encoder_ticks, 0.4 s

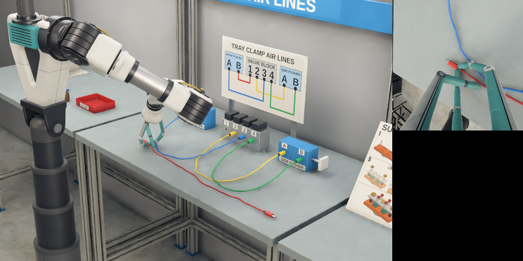R joints 46 43 -72 102 -118 59 -12, 457 -16 12, 16 39 -91, -35 -83 -42, 35, tips 0 53 154, 8 3 197, -9 4 198. Torso joints 492. Base. Camera -1097 -1633 980, 70 61 -38, 66 -75 0
2574,2533,1228,3214,700,2724,1911,35,0,53,154,8,3,197,-9,4,198,492,0,0,2048

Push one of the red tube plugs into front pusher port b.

2591,2535,1248,3242,686,2759,1992,20,0,53,154,-3,2,193,2,3,194,492,0,0,2048
